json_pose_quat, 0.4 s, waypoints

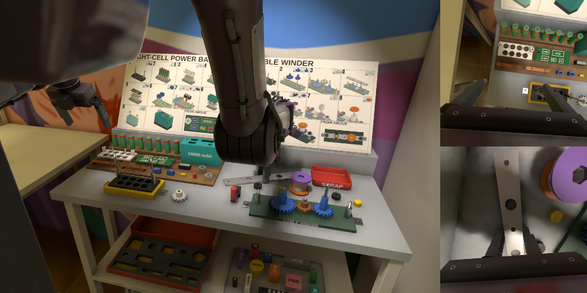R 494 -294 13, 0 0 -100, -93 -38 0, 33. L 408 218 184, 34 0 -94, 0 -100 0, 110. Base. Camera -238 -291 457, 89 16 -43, 19 -98 1
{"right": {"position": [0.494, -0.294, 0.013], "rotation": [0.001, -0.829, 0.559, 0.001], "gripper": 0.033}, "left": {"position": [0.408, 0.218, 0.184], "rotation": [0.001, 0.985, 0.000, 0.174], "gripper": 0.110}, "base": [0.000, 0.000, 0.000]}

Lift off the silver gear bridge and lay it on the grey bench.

{"right": {"position": [0.494, -0.294, 0.012], "rotation": [0.000, -0.829, 0.559, 0.002], "gripper": 0.046}, "left": {"position": [0.409, 0.218, 0.184]}}
